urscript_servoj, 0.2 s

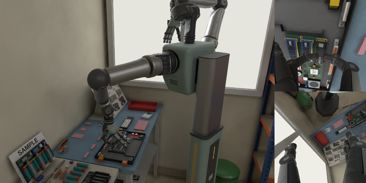R joints 0 147 59 121 -84 73 69, 292 -179 603, 0 0 -100, 0 100 0, 126, tips 0 -75 145, 23 74 147, 0 74 147, -23 74 147. L joints 82 82 -124 119 -54 -17 -29, 288 407 24, -6 -3 -100, 87 49 -7, 8, tips 0 15 129, 23 -102 129, 0 -11 131, -23 -103 129. Torso joints 816. Base. Camera -660 1139 790, 66 -67 -34, -71 -71 0
servoj([-0.0068, 2.5621, 1.0373, 2.1074, -1.4724, 1.2811, 1.2106]) # right
rq_move(0) # right
set_thumb([0.000, -0.075, 0.145]) # right
set_index([0.023, 0.074, 0.147]) # right
set_middle([0.000, 0.074, 0.147]) # right
set_ring([-0.023, 0.074, 0.147]) # right
servoj([1.4237, 1.4263, -2.1585, 2.0833, -0.9505, -0.2974, -0.5013]) # left
rq_move(238) # left
set_thumb([0.000, 0.015, 0.129]) # left
set_index([0.023, -0.102, 0.129]) # left
set_middle([0.000, -0.011, 0.131]) # left
set_ring([-0.023, -0.103, 0.129]) # left
set_torso([0.816])
set_base([0.000, 0.000, 0.0000])

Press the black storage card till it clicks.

servoj([1.4074, 1.4133, -2.1630, 2.0696, -0.9290, -0.3007, -0.5065]) # left
rq_move(251) # left
set_thumb([0.000, 0.012, 0.128]) # left
set_index([0.023, -0.101, 0.130]) # left
set_middle([0.000, -0.008, 0.129]) # left
set_ring([-0.023, -0.101, 0.130]) # left
